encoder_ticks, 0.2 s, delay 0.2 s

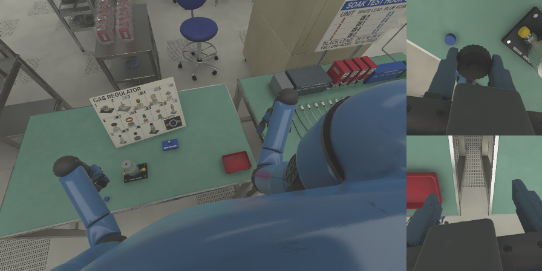R joints 43 11 100 0 -111 -43, 385 -496 177, 0 0 -100, 0 -100 0, 94. L joints 16 5 97 0 -102 2, 452 321 123, 0 0 -100, 30 -95 0, 42. Torso joints 828. Base. Camera 91 -26 916, 45 -19 -87, -39 -92 0
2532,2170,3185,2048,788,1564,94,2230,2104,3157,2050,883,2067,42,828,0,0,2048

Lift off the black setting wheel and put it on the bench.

2532,2170,3185,2048,788,1564,94,2349,2112,3029,2050,1004,1755,32,828,0,0,2048
